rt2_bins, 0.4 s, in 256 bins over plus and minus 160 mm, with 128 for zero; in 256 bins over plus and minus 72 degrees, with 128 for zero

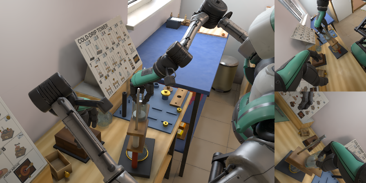R 434 48 1063, 5 -12 -99, 97 25 2, 2, tips 15 34 125, 16 58 126, 6 45 63, -10 43 56, -22 42 51. L 490 298 1100, 0 0 -100, -21 98 0, 66, tips 15 -6 124, 24 -86 125, 6 -87 126, -10 -40 66, -21 -39 60. Base. Camera 186 704 1565, 31 -78 -55, -92 -40 4

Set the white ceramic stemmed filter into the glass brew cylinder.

0 128 128 129 128 128 128 244 128 119 130 127 137 130 128 128 128 128 128 128 128 128 128 128 128 128 128 128 128 81 128 128 128 128 128 128 128 128 128 128 128 128 128 128 128 128 128 128
